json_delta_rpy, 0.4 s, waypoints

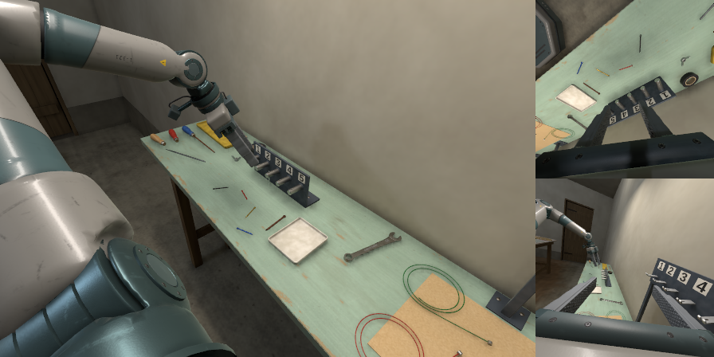R 486 -108 340, 31 95 -11, 95 -29 12, 128. L 458 597 159, 47 -16 -87, 41 91 5, 64. Camera 107 70 537, 50 64 -59, 79 -62 0

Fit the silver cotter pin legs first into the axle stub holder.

{"right": {"position": {"x": 0.9, "y": 0.1, "z": -0.3}, "rotation": {"roll": 0.0, "pitch": 0.0, "yaw": -0.1}}, "left": {"position": {"x": -12.6, "y": 0.4, "z": 7.2}, "rotation": {"roll": -1.2, "pitch": -2.2, "yaw": 0.0}}}
